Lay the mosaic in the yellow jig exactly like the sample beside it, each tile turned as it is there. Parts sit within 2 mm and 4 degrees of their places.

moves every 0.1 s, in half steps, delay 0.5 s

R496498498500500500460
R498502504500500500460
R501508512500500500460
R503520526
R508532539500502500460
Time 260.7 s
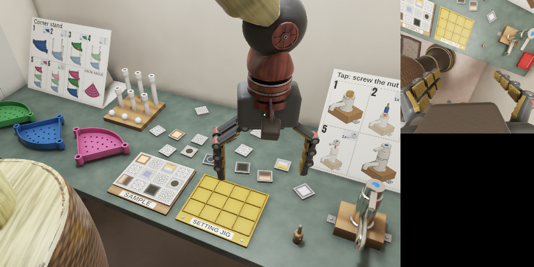C540 R521617357500600500600500493132e447474345

R510544554501502498460
R513554566501502498460
R514562573503502499460
R515566578503502499463
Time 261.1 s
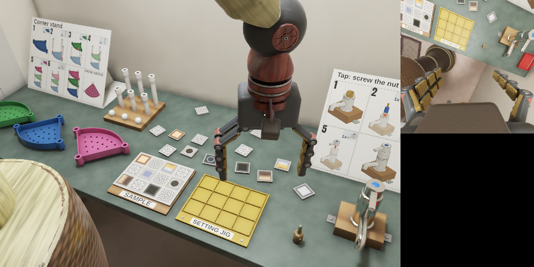C540 R522619359500600500600500493124e449474346

R515568580
R516568581
R516568581501502498500
R516568581
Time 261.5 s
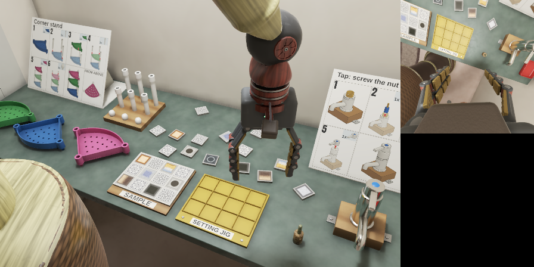C540 R525630372500600499600500491088e456480353

R516568581503502499500
R516566581503502499500
R516566581
R516568581
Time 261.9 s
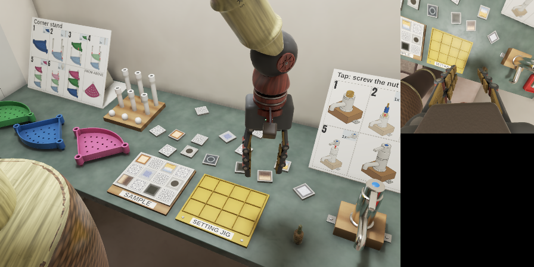C540 R529645390500600499600500490056e466492364

R515566574503502499500
R514558567
R512544553502502496500
R508532539
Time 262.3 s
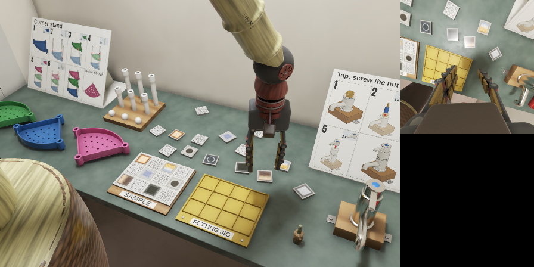C540 R532661408499600499599501489056e474507377

R504520524
R501510512503500499500
R499504502
R500498500
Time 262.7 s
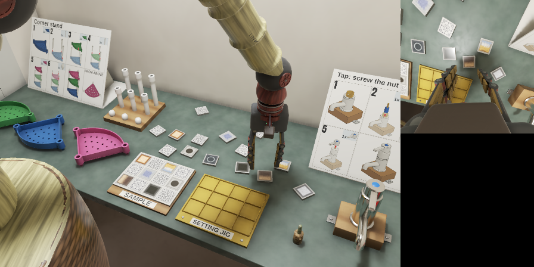C540 R536675424499600499599501488056e479523388

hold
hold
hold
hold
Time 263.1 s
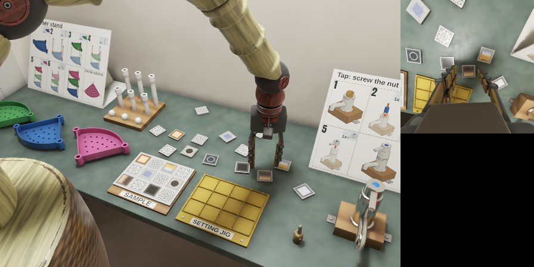C540 R537680429500600500599500487056e480530392

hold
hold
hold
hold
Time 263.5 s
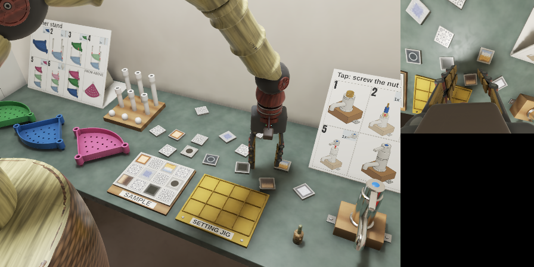C540 R537680429500600500599500487056e480530392

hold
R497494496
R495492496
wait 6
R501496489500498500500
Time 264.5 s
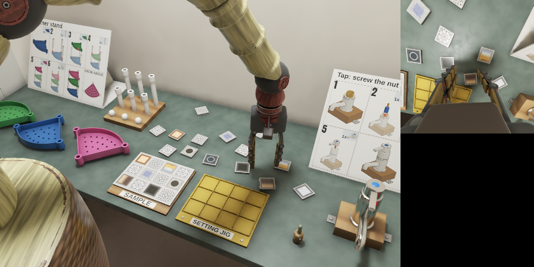C540 R537680429500600500599500487056e480529392

R501496479500496500500
R503496470500494500500
R505498467500494500500
R503498475500494500500
R501498485
hold
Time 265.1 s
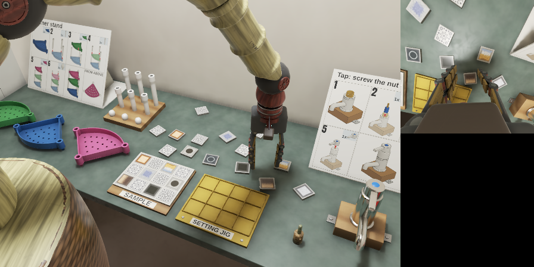C540 R537680428500600500599500488056e480529391

hold
hold
hold
hold
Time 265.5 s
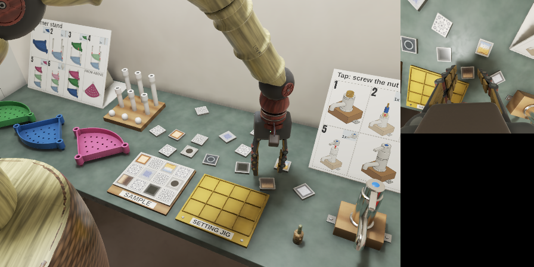C540 R538680422500600500600500493056e481528388

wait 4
R497506496
R497518496
R495528496
R497530496
R497526496
R497520496500500500483
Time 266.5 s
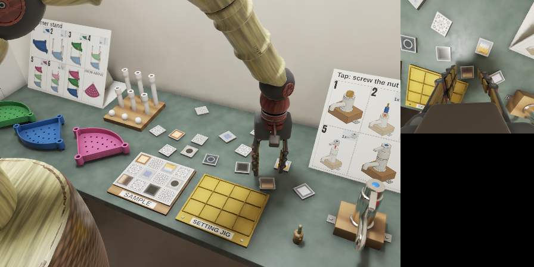C540 R539680422500600500600500492056e481528388

R499508497
R498502499
R498498499
hold
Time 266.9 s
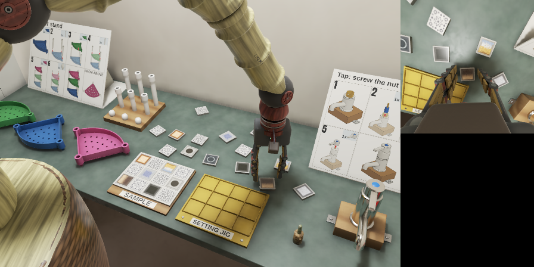C540 R538686421500600500600500492056e483533389

hold
hold
hold
hold
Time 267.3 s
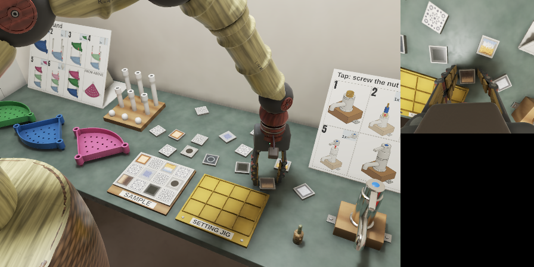C540 R538690421500600500600500492056e484536389

hold
R496486498503500499500
R496476498
R492466494501506498500
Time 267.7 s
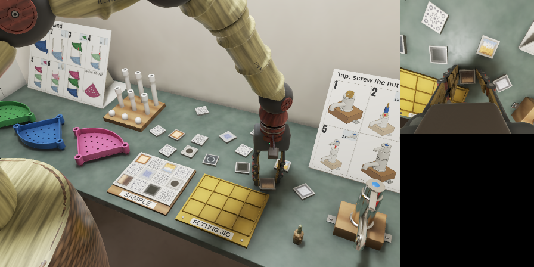C540 R538690421500600500600500492045e484536389

R485462490500516500500
R468460484500530500500
R450464478499542502500
R439470475499552502500
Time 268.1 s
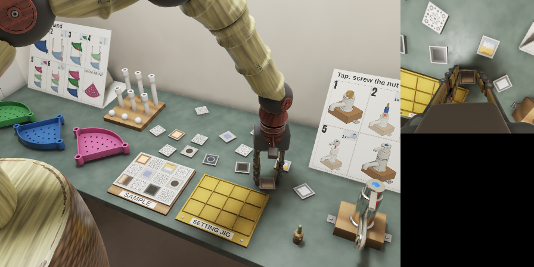C540 R538689421500600500600500492043e483535389

R433476472499562502500
R431484469499570502500
R431488469499572502500
R430492471499574502500
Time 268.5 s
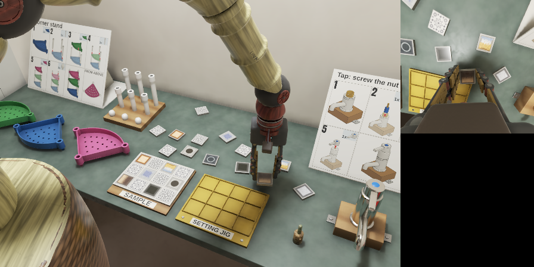C540 R535682420501600501598500480043e480527387

R430494471499574502500
R431496469502574501500
R431500469502576501500
R431504469499574502500
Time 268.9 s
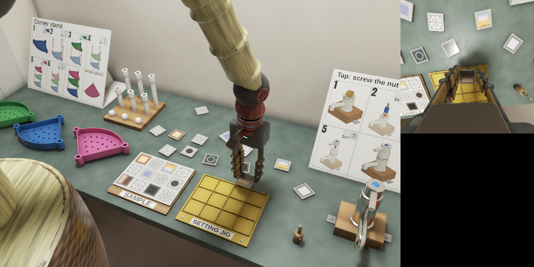C540 R521677414501600501579500439043e475518385

R432510470499572502500
R441514476499566502500
R451518481500558500500
R467522486500546500500
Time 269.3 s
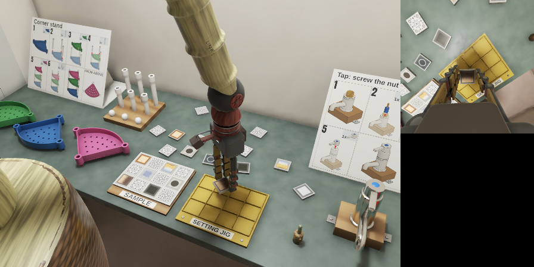C540 R507677408501600501536500407043e469512384

R478522490502534501500
R490514493502520501500
R495506496500510500500
R499500497500506500500
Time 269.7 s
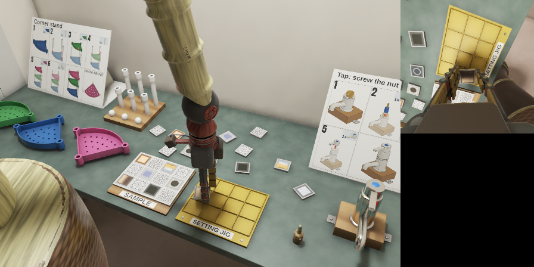C540 R493679402500600500483500401043e466510384

R498498499
hold
hold
hold
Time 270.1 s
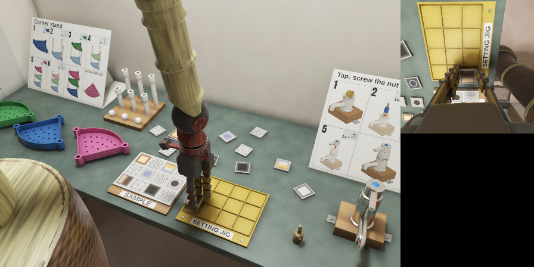C540 R488684400500600501458501409043e466513385

hold
hold
hold
hold
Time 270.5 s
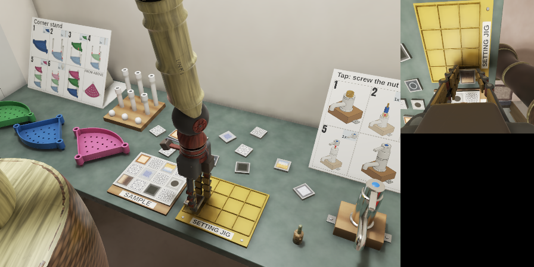C540 R488685400500600501455501411043e467514385

R496496494
R497498488498500499500
R498502486
R498504486
R498504490
R497504492
R497504496
R496502498500500500512
R498500499
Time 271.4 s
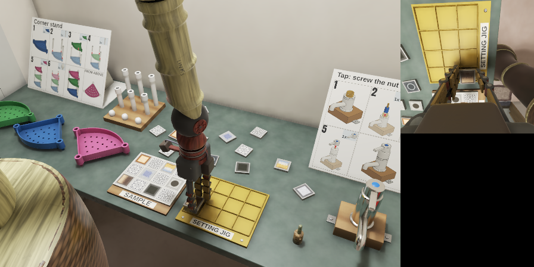C540 R488685398500600500455500411043e467514385

hold
hold
hold
hold
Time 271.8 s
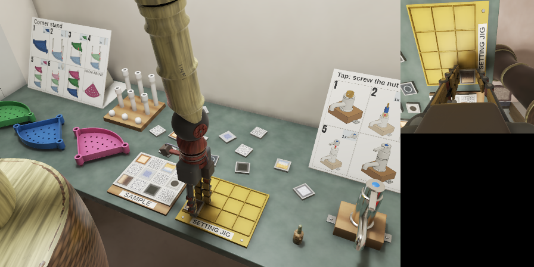C540 R488687397500600500455500411043e468515385

hold
hold
hold
hold
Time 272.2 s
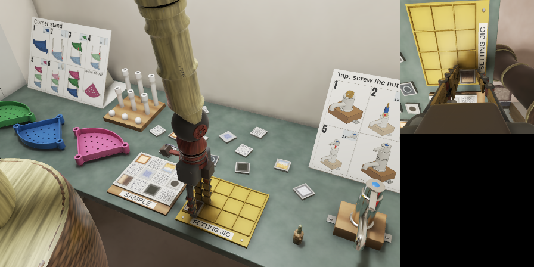C540 R488687397500600500455500411047e468515385

R496486498
R495474502
R489464519503494499500
R480464541502484501500
R471470566500472500500
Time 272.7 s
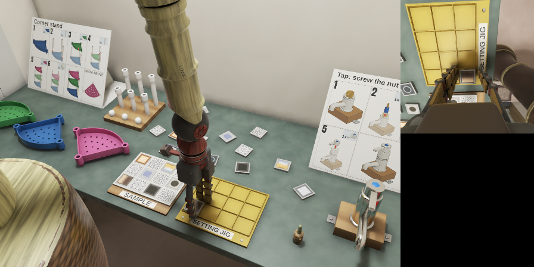C540 R488687397500600500455500411055e468515385

R464480585500460500500
R459486594500448500500
R458490597500438500500
R457494599500430500500
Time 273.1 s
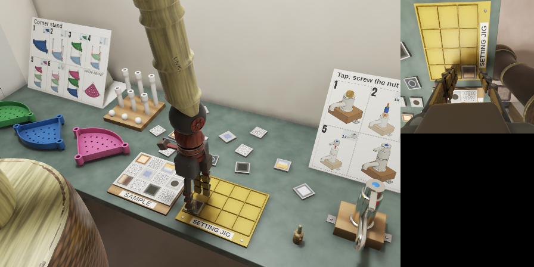C540 R486682400501600501458501409055e466512385

R454496600502428501500
R454498600502428501500
R457498599502428501500
R461502590502434501500
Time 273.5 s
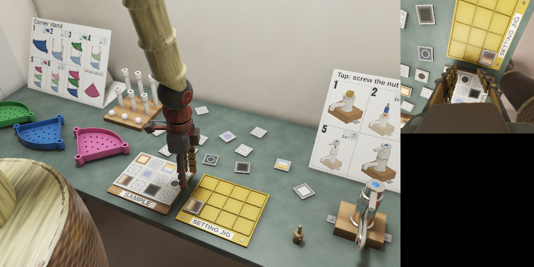C540 R479679419501600500490500401055e457509395

R466502579502444501500
R472502558502456501500
R480502541502466501500
R486502524502480501500
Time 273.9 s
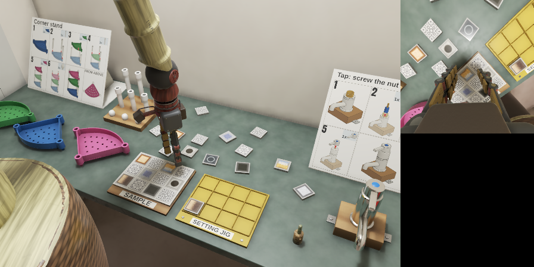C540 R469679440501600499542499409055e447511407

R492500512502490501500
R496498503
R498498499
hold
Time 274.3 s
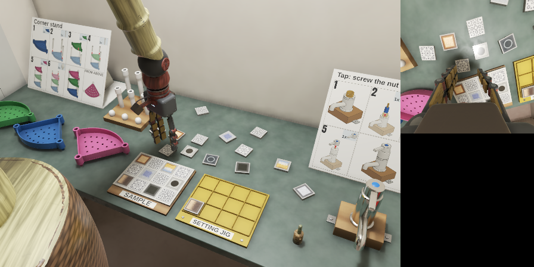C540 R463680456501600500574499432055e440515415

hold
hold
hold
hold
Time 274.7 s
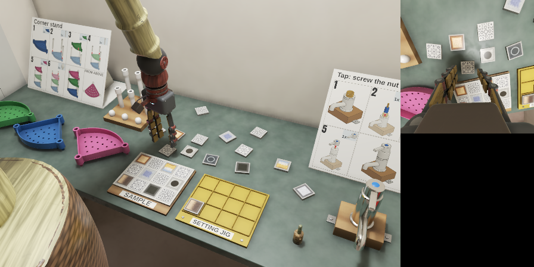C540 R462680459500600500578500438055e439517417

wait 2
R499506497
R499516497
R500524496
R501528498
R499526497
R499520497500500500483
R497510496
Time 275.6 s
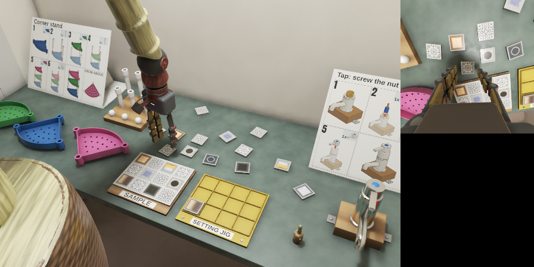C540 R462681459500600500578500438055e439517417

hold
R500496500
hold
hold
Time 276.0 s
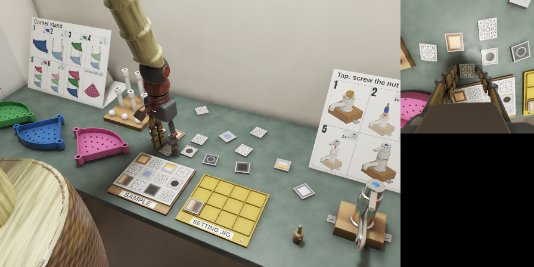C540 R462688459500600500578500438055e440523419

R498496499
hold
hold
R496486498
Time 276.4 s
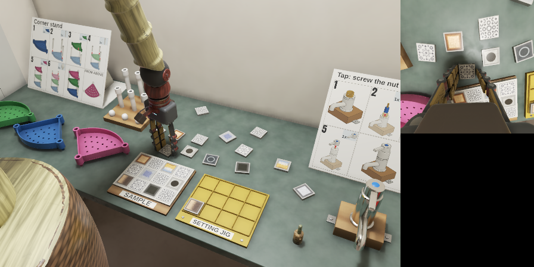C540 R462689459500600500578500438046e441524420

R500476496
R506466483501498498500
R515464465500496500500
R527466449500496500500
R537474433500494500500
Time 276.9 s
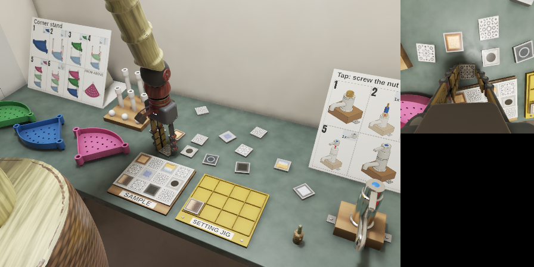C540 R462689459500600500578500438043e441524420

R542482422498492499500
R544488417498492499500
R544492417498490499500
R544494417498490499500
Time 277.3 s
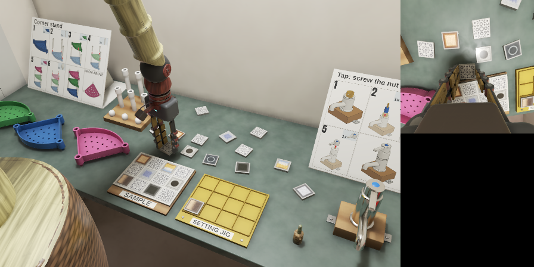C540 R465683454500600501579500439043e441519416

R545498415498490499500
R544500417498490499500
R539504423498490499500
R534506434498492499500
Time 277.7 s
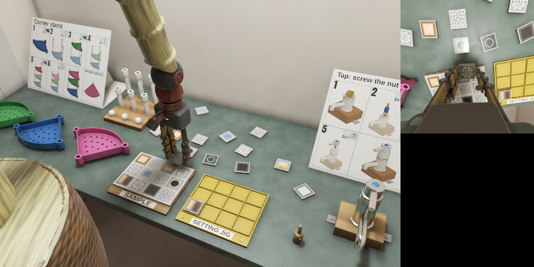C540 R474680438500600501583500444043e448513407

R526508450501494498500
R516508466501494498500
R508506479
R503504490
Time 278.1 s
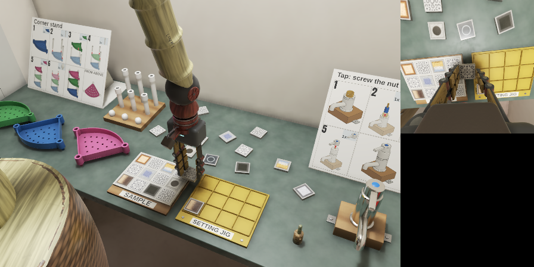C540 R484680420500600500587500450043e457512397

hold
hold
hold
hold
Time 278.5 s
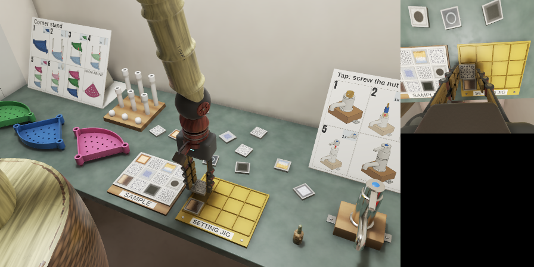C540 R490682410500600501589500455043e463513390

hold
hold
hold
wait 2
R497502496
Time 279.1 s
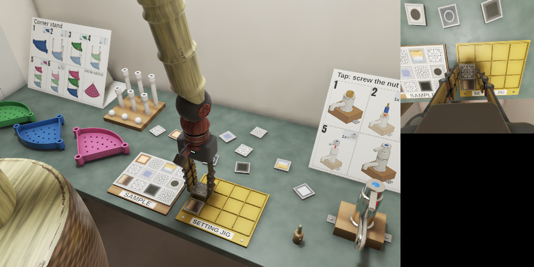C540 R490683410500600500589500455043e464514390

R498508495499500502500
R498512495
R499510497
R498510499
R498506499501500498512
R498502499
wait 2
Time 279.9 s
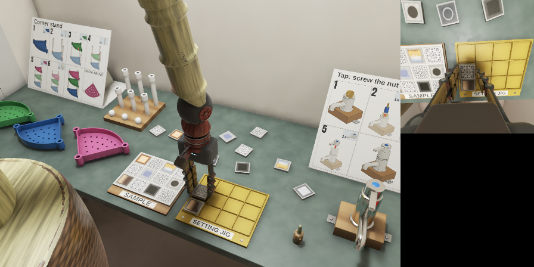C540 R490685409499600500589500455043e465516390

hold
hold
R497498496
hold
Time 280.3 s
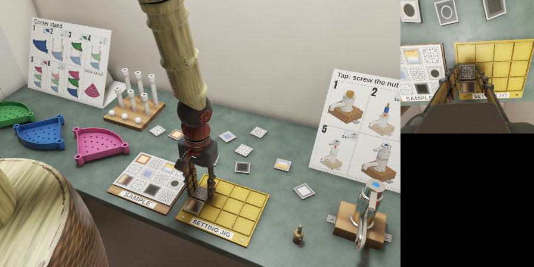C540 R490687409500600500589500455043e466517391

hold
R498496499
hold
hold
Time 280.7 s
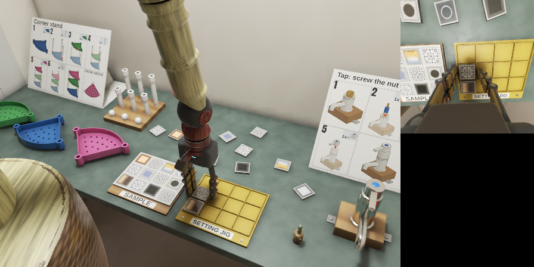C540 R490687410500600500589500455055e466517391

hold
R498486499
R497474501
R491466518
R484466537
R479470561500502500500
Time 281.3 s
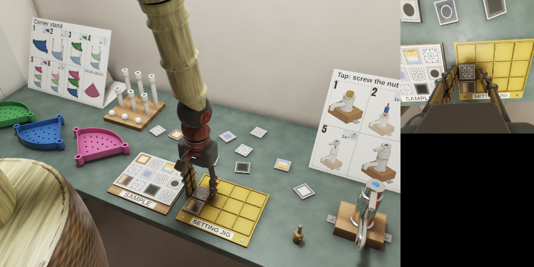C540 R490688409500600500589500455055e466518391

R472480577499504502500
R470486590500506500500
R468488593500508500500
R466490593500508500500
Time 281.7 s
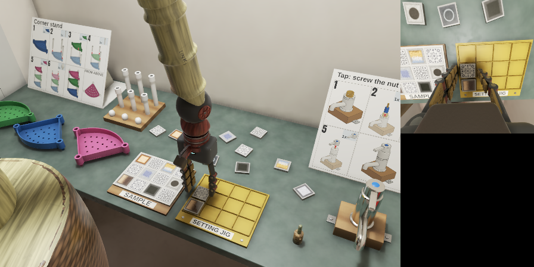C540 R489684411500600500589500455055e464514391

R468494594502506501500
R468496594502506501500
R468496594502508501500
R468498594502508501500
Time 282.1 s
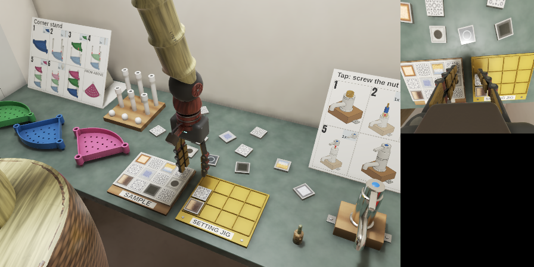C540 R485679427500600500588500452055e456513399

R467500591502506501500
R471500584503506499500
R475500575503506499500
R480500555502504501500
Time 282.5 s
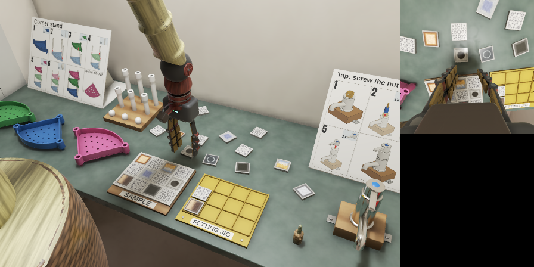C540 R478679448500600499585499447055e449516410

R485500540502504501500
R491500522
R495500511
R496498503
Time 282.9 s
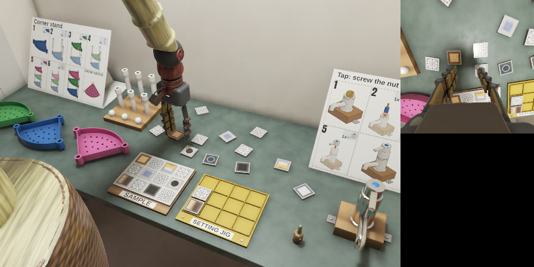C540 R472679468500600499582499443055e442521419

hold
hold
hold
hold
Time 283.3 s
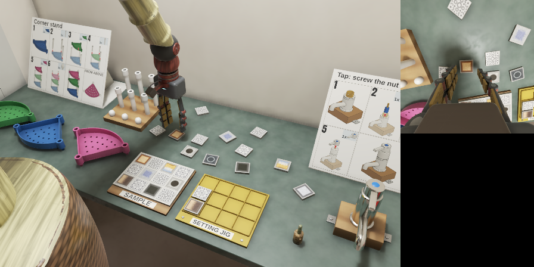C540 R469680478500600499580500440055e440525423

hold
hold
hold
hold
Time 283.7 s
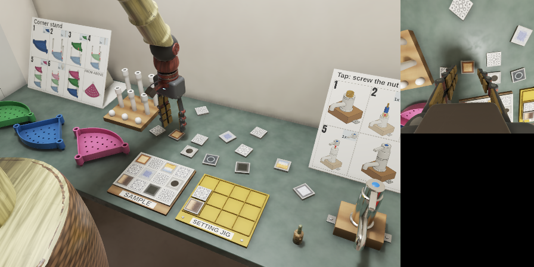C540 R468681478500600500580500440055e440525423

R499506497
R499516497
R501526498500502500500
R501528498
R501526498
R499520497501500498483
R496510498
Re506510512
